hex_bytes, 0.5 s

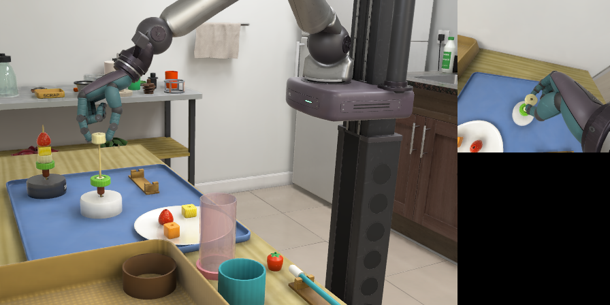R -252 253 1022, 5 94 -34, -99 0 -16, 12, tips 15 27 124, 15 65 126, 6 43 67, -10 42 60, -21 41 54. Camera 420, 1 27 96, 100 -3 0

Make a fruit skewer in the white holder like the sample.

7498019D6800800800FFF800800800800800800800800800800800800800800800
